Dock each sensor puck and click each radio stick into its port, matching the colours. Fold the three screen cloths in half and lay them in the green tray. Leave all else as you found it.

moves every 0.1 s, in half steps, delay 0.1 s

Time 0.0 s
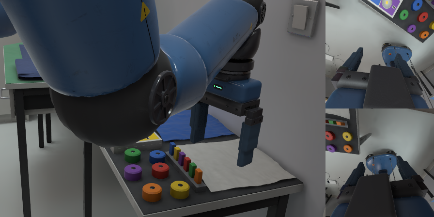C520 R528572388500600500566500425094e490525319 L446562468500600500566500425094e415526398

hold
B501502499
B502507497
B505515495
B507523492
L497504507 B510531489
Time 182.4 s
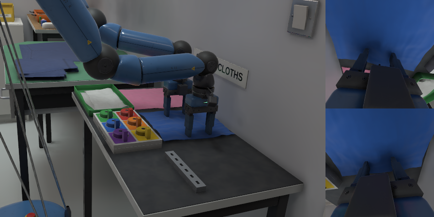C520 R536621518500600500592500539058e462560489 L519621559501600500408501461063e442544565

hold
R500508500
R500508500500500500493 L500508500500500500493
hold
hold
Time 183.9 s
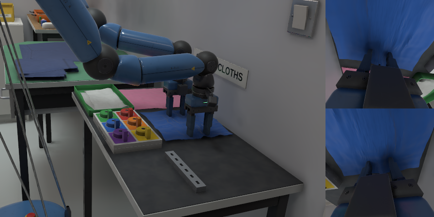C520 R536621518500600500592500539050e462560489 L519621559501600500408500461043e442544565

hold
R500508500500500500492 L499508502499500502492
hold
hold
L497508501502500501504
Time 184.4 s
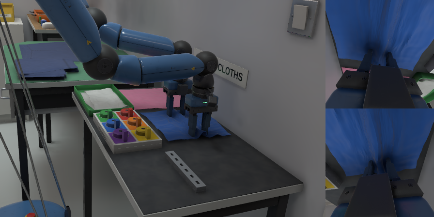C520 R536621518500600500592500539036e462560489 L519621559500600500408500461040e442543565

L498508499
hold
hold
R502508501500500500492 L497508501500500500493
hold
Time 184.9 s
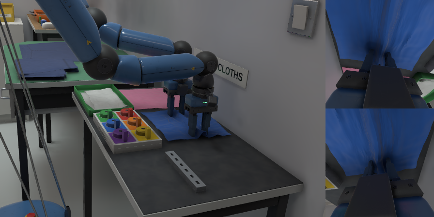C520 R536621518500600500592500539036e462560489 L519621559500600500408500461036e442543565

L498508499499500502492
R500508500
hold
hold
R500508500502500501493 L497508501500500500493
hold
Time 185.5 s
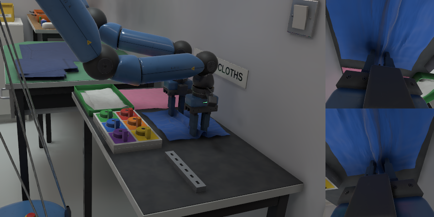C520 R536621518500600500592500539029e462560489 L519621559500600500408500461029e442543565

R500508500500500500500
R500508500500500500492 L499508502499500502493
hold
hold
R502508501500500500493 L499508502500500500492
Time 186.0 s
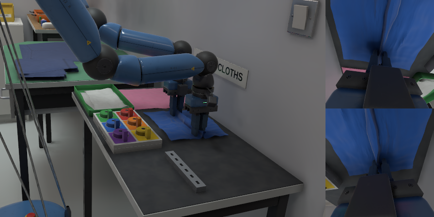C520 R536621518500600500592500539015e461560489 L519621559500600500408500461015e442544565

R502508501500500500493 L499508502500500500492
R500508500 L498508499499500502495
hold
hold
hold
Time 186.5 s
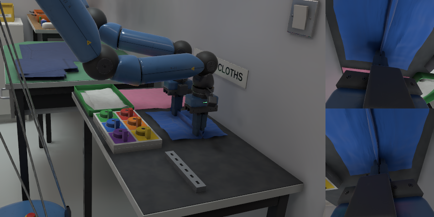C520 R536621518501600500592499539008e461560489 L519621559500600500408500461002e442543565

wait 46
R500498500 L497500501
R500488500 L497490501
R500474500500500500495 L500474500
R500460500 L500460500
R498452499 L498450499
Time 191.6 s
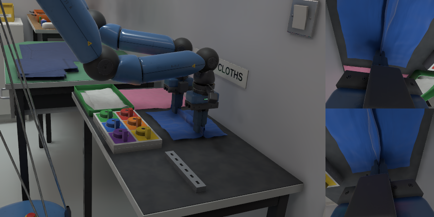C520 R536617518500600500592500539006e461560488 L519617559500600499408500461002e441545565

R498448499 L496446498
R498448499502500496500 L498448499503500497500
R500448500503500493500 L498450499506500492500
R498448499505500489500 L498448499506500487500
R498448499506500485500 L498448499506500485500
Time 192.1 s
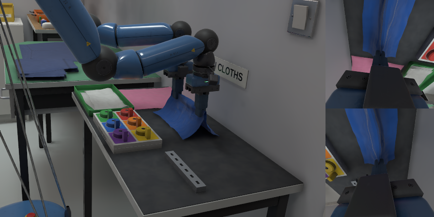C520 R536603518505600502592495539002e460561488 L519603559505600502408505461002e437548565

R498450499507500483500 L496450498506500485500
R500452500506500485500 L496454500506500485500
R500460500506500487500 L497458501506500485500
R500466500505500489500 L498466499506500487500
R498474499504500491500 L498474499504500491500
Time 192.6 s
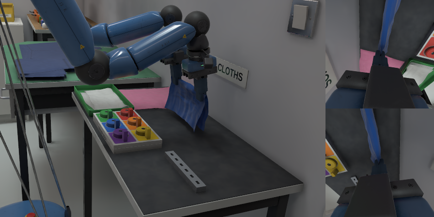C520 R536590518518598508590480538002e456563486 L518590559519598508410520462002e431554564

R498480499503500493500 L498480499502500494500
R500488500
hold
hold
hold
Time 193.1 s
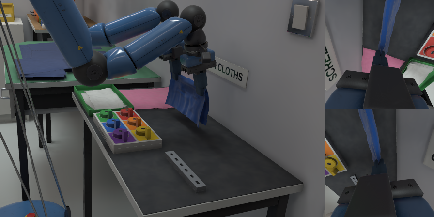C520 R535587518522597510589476538002e455564486 L518587559522597509411524462002e429555563

L500498500
hold
hold
hold
hold
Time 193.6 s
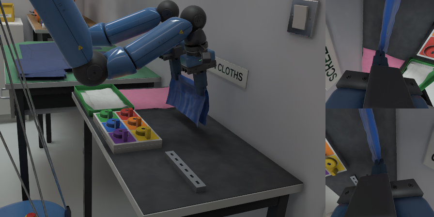C520 R535587518522597509589476538002e455564486 L518587559522597509411524462002e430555563

hold
R493498506501500498500 L495498507501500498500
R487496514 L487496514
R480496522502500496500 L480496522502500496500
R476494527 L473496528
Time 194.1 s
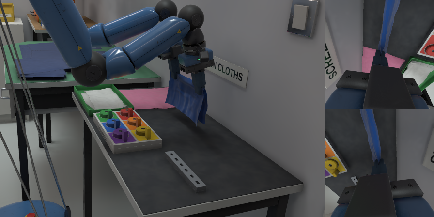C520 R534586520523597510589475538002e454564486 L516586561523597509411525462002e428556564

R469494532502500496500 L468494534503500497500
R464492539502500494500 L466492540504500495500
R459492545502500494500 L459492545502500494500
R455494550502500494500 L452494551502500494500
R448494554502500494500 L448496554502500494500
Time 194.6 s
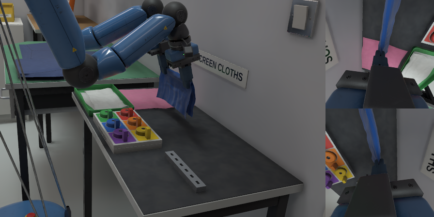C520 R524585530527595511588470537002e448566488 L507585572527596511412530463002e419562568

R445496557502500496500 L447496558502498494500
R445498557502500496500 L447498558
R448500556502500496500 L448500556503500497500
R448502556503500497500 L448502556503500497500
R446502555503500497500 L445502557502500496500
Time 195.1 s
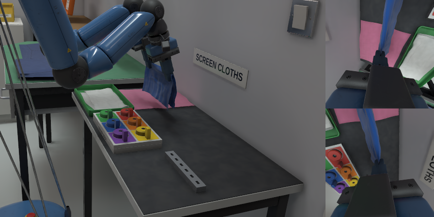C520 R510584546532594513587466537002e440568491 L492584587531594513413534463002e406568573

R446500555502498496500 L446502555502500496500
R449500552502498496500 L449500552502500496500
R453502549502500496500 L453500549503500497500
R457502545502500496500 L457500545503500497500
R461500540502500496500 L463502541502500496500
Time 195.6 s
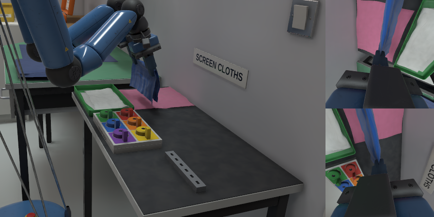C520 R496585560535593514585462536002e435569495 L478584602535593514415537464002e393572575

R465500535 L465502537502500496500
R469500532503500499500 L469500532
R473500528 L472500529503498499500
R477500523501500498500 L477500523
R481500520 L481500518501500498500
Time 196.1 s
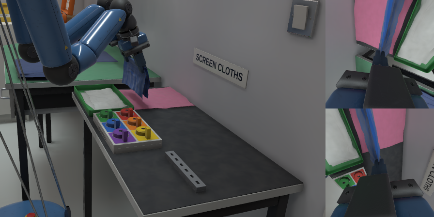C520 R487585569536592516585460536002e432568498 L469585611536592516416540464002e386573575

R487500514501500498500 L487500516
R489500510 L490500513
hold
L497500501
hold
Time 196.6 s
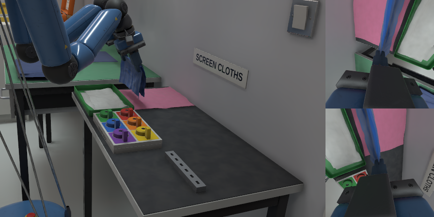C520 R484585572537591516584459536002e431568499 L467585614537592516416540464002e384573575

hold
hold
hold
hold
hold
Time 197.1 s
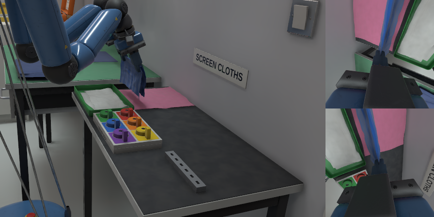C520 R484585572537591516584460536002e431568499 L466585614537592516416540464002e383573575

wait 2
R496508498 L496506498
R491516496 L491516496
R483524493499500502500 L483524493499500502500
R478526491 L478526491
R472526488499500502500 L472526488499500502500
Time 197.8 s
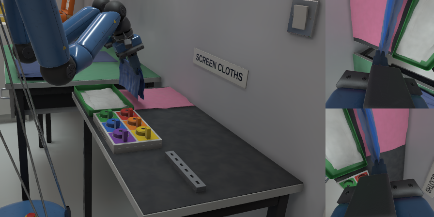C520 R482588572537592516585460536002e429569497 L465588613537592515415540464002e380573573

R469522487 L468522488
R467518486499500502500 L466518488499500502500
R465514485 L465514485
R465514485499500502500 L465514485499500502500
R467516486498500504500 L465516485499500502500
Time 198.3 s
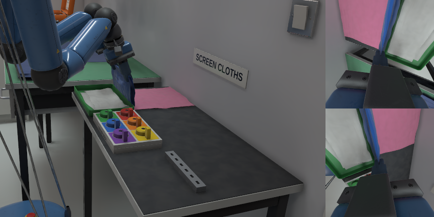C520 R474594568535592515585462536002e425571491 L456594610535593515415538464002e371573568

R465518485 L465518485498500504500
R465518485498500504500 L467518486498500506500
R467520486498500506500 L467520486
R469522487498500506500 L467522486500500504500
R470522485498500504500 L469522487499500506500
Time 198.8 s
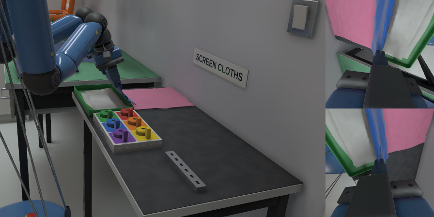C520 R464599564532594514586465536002e422572485 L447599606532594513414535463002e361572563

R469522487498500504500 L469524487498500506500
R471526487498500504500 L471526487
R471528487498500504500 L471528487498500504500
R472528488498500504500 L472528488498500504500
R474528489498500504500 L474528489498500504500
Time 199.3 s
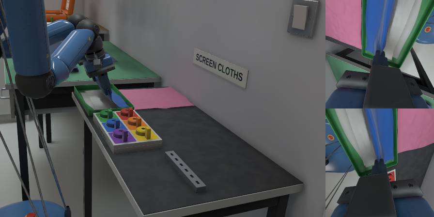C520 R456606560529595512588469537002e419573479 L438606602528595512412530463002e353570559

R476528490498500504500 L474528489
R477528488 L475528492
R478526491499500502500 L479524493499500502500
R483522493 L482520492
R488516493499500502500 L487516494
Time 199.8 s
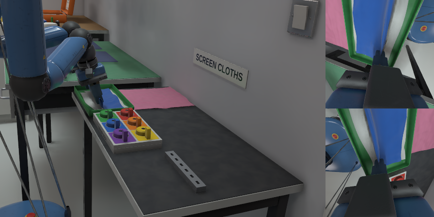C520 R449614558526596511588472537002e418573475 L432614599526596511412528463002e347568555

R491510496 L491512496
R494506498
hold
hold
L500500500
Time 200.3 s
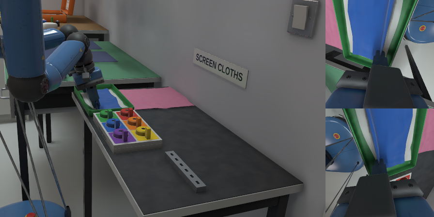C520 R447616557525596511588472537002e417574473 L430616598526596511412528463002e345567554

R502498501500500500524 L500500500500500500524
hold
R500500500
hold
hold
hold
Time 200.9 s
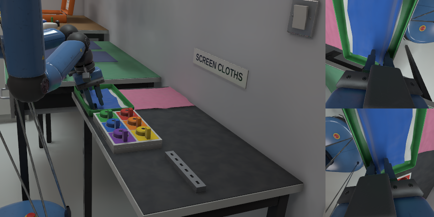C520 R447616557525596511588472537026e417574473 L430616598526596511412528463026e345567554

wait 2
R496488498 L496488498
R493476497 L493476497
R493470497 L493470497
R493468497 L491468496
R493470497 L493470497
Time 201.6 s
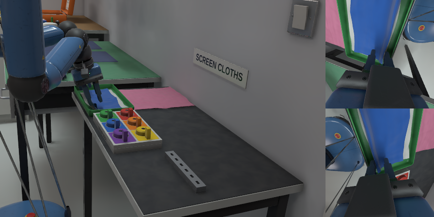C520 R446612556525596511588472537026e417574473 L429612598526596511412528463026e344567553

R493476497 L494478498
R496486498 L496488498
hold
hold
hold
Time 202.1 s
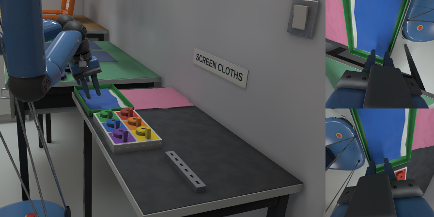C520 R445607556526596511588472537026e417574474 L427607597526596511412528463026e343566553

R513498506499500502503 L513498506499500502503
R526496511499500502507 L528496512498500504507
R540496517498500504500 L542494518498500504500
R553496525498500506513 L553494523498500506513
R564494529497500507500 L564494529497500507500
